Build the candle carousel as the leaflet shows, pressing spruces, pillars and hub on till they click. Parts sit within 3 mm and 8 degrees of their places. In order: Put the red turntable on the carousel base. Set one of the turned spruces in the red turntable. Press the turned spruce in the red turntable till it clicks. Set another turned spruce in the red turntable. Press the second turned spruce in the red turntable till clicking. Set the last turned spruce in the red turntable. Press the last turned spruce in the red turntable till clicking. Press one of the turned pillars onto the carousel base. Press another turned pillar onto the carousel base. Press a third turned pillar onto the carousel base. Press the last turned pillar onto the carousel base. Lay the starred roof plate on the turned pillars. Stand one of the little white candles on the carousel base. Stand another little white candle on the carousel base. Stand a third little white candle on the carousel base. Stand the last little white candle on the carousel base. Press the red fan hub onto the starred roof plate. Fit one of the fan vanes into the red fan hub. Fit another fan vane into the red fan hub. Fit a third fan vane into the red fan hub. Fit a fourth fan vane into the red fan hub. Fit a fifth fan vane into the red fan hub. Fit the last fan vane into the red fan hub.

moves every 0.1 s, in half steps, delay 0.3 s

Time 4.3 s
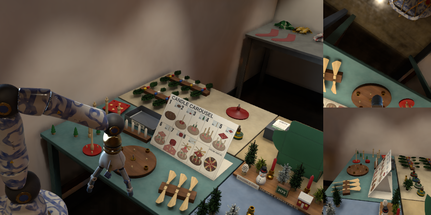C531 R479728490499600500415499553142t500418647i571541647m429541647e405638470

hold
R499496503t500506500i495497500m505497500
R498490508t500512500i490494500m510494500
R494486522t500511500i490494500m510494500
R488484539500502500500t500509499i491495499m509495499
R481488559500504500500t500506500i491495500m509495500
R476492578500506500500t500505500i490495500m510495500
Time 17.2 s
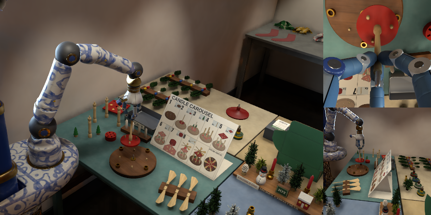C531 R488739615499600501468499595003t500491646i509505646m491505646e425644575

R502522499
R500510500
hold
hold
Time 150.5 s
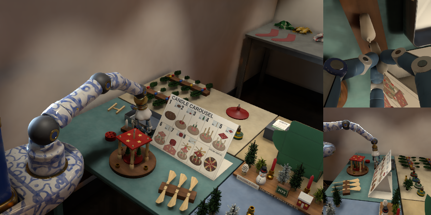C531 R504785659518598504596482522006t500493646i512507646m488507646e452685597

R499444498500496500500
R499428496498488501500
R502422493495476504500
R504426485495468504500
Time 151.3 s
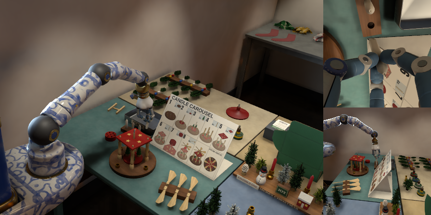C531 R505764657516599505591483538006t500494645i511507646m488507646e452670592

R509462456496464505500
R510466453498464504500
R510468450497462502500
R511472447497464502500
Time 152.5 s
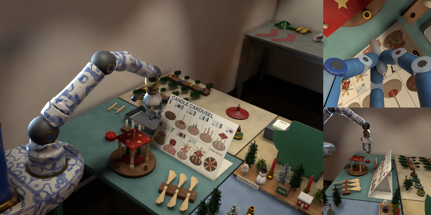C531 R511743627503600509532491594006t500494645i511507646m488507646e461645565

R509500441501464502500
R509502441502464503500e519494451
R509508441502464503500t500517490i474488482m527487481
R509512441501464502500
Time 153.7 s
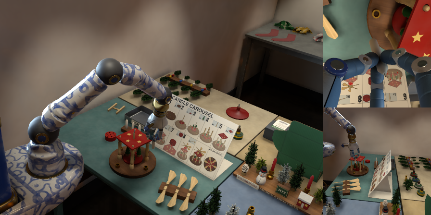C531 R515749590490599513451484586006t500494646i511507646m488507646e470642538

R478568517502488499500
R482554516502496499500
R490540510
R495526504
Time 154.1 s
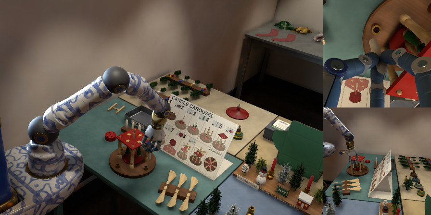C531 R511763588486598513432481571006t500494646i511507646m488507646e477648536

R497514502i473489482m528487480
R498506501
hold
hold
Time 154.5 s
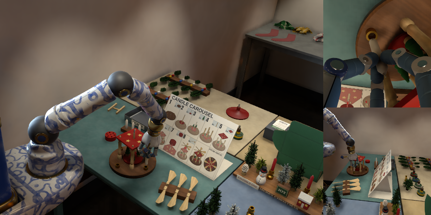C531 R509773590486598514431480570006t500494646i511507646m488507646e480653539

hold
R503504498502500503500
R506506495505500506500
R505506494505500506500
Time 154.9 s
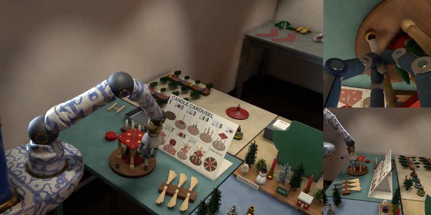C531 R508774590486598514431481570006t500494645i511507646m488507646e480654539

R502506496504500505500
R502506499
R502508499t499516490
R500508500
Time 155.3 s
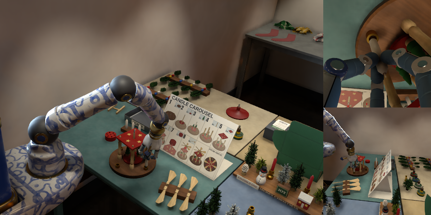C531 R509775590482597516432476569006t500494645i511507646m488507646e482656536

R500510500
R500512500
R500512500
R500512500
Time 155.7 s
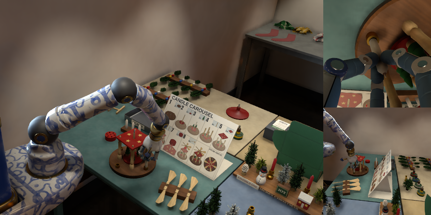C531 R509777590482597517432475569006t500494645i511507646m488507646e483658536

R500512500
hold
Rt499515491i473489481
hold
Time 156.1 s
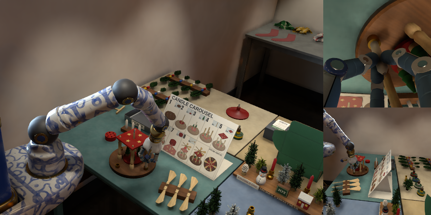C531 R509780590482597517432475569006t500494645i511507646m488507646e484659536

hold
Rt500508496i485494492m515493491
Rt500501500i499500500m501500500
Rt500499500i501500500m499500500
Rt500499500i501501500m499500500
Rt500498499i501501499m499501499
Rt500497499i502501499m499501499
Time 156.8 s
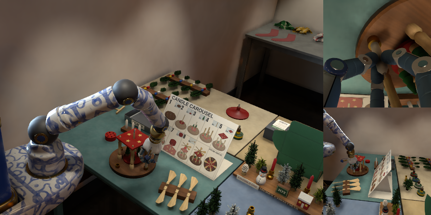C531 R509780589482597517432475569008t500493646i512508646m487508646e484660536

Rt500487500i508504500m493504500
Rt500482501i512507501m488507501
Rt500483501i513507501m487507501
Ri507504500m493504500
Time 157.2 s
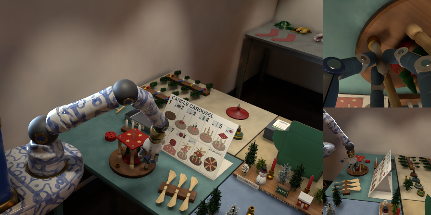C531 R509780590482597517432475569013t500491645i514509646m485509646e484660537

Rt500495500i502501500m498501500
hold
R502496499
R502488496
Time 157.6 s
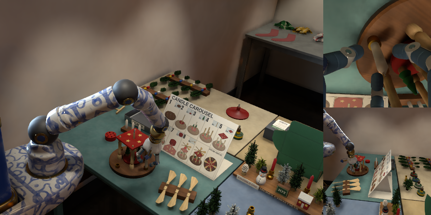C531 R509780590482597517432475569044t500471646i527516646m473516647e484660537

R504474495
R507460492
R515446486
R523434481
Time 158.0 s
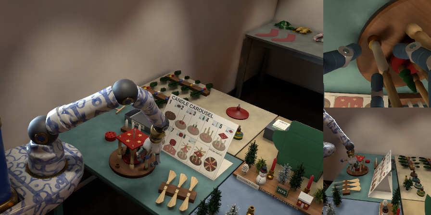C531 R510780589482597517432475569045t500469646i526516646m473516647e484659536

R521430485499500498500
R515432496498500497500
R504436519498500494500
R494440542497500492500
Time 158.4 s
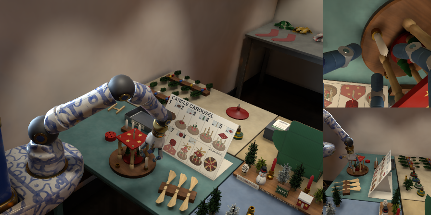C531 R513768586482597517432475569045t500469646i526516646m473516647e481653532

R482448563497500492500
R472458580497502492500
R465466591496502491500
R460476597497502490500
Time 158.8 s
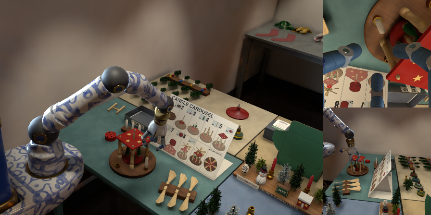C531 R514753590486598515431480570045t500469646i526516646m473515647e474645534

R458484598497502490500
R458490598497500490500
R455498598498500491500
R454504596498502491500
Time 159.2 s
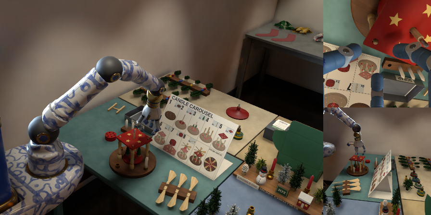C531 R508746606493599513431486571045t500469646i526516646m473515647e468642546

R454508596497502490500
R456514595497500490500
R456518595497500490500
R456524595497502490500
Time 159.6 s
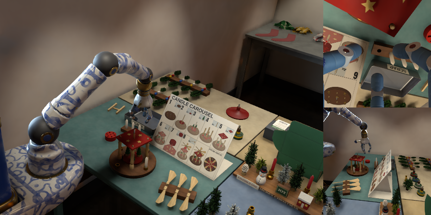C531 R499745628500599510431493572045t500469646i526516646m473515647e463644561

R456532592497502490500
R457538589499502488500
R459548583499502488500
R462558576498500491500
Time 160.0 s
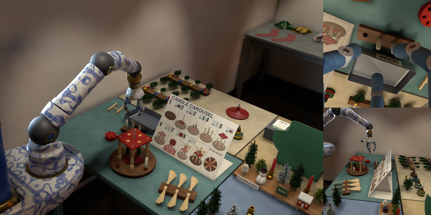C531 R488749651508599506431501572045t500469646i526516646m473515647e457653578

R470564564500500493500
R479564545501500494500
R487556527
R495544514
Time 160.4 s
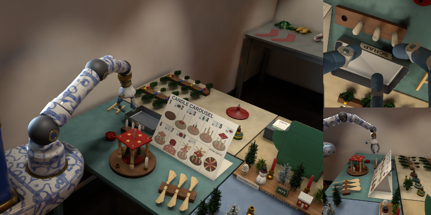C531 R479760670516599504432508573045t500469646i526516646m473515647e449669594

R499530506
R498518501
R500510500
hold
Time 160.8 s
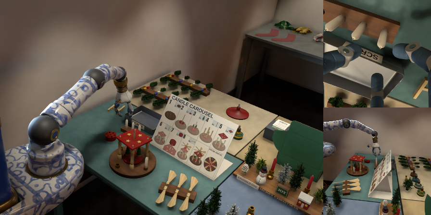C531 R476772677518598503432510573045t500469646i526516646m473515647e445683600

hold
hold
R502508499t500502500i498498500m503498500
R502518499t500504500i496497500m505497500
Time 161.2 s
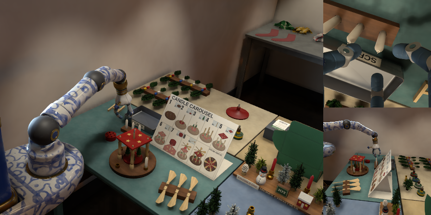C531 R476775677518598504432510573045t500469646i526516646m473515647e445685601

R503528500t500504500
R503532500499502498500t500504500i496498500m505497500
R502530499t500504500i496498500m505497500
R500522500500500500500t500504500i496498500m505497500
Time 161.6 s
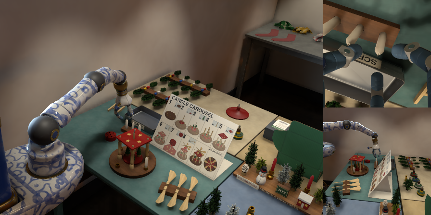C531 R476777677518598504432509573041t500471646i525514646m476514647e445686601

R500516500t500504500i496498500m505497500
R500512500t500504500i496497500m505497500
Rt500504500i496497500m505497500
Rt500504500i496497500m505497500
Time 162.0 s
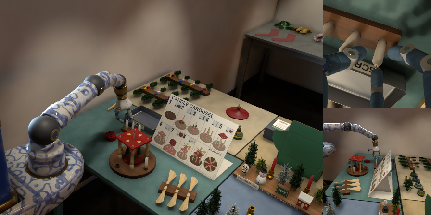C531 R476783677518598503433510574029t500476646i520512647m481511647e445691602

Rt500504500i496498500m505497500
Rt500504500i495498500m505497499
Rt500504500i495498500m505497499
Rt500504500i498499500m503498500
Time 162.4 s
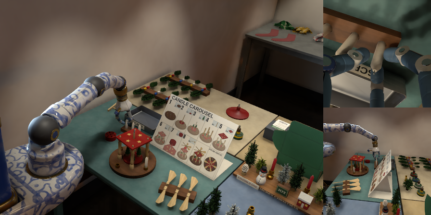C531 R476785677518598503433510573018t500481646i515509647m487507647e445692602

Rt500507496i491494494m510494494
Rt500514492i481489487m519489486
Rt500520488i474485480m526485479
Rt500519489
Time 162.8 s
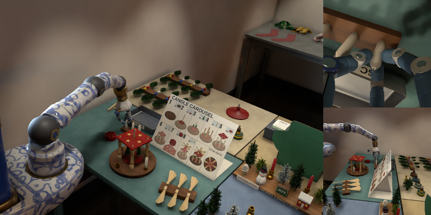C531 R476785677518598503433510573011t500485647i512507647m490506648e445692602

R502490499i475486482m524486481
R502478499i476486482
R500464497500502500500
R500454493500504500500
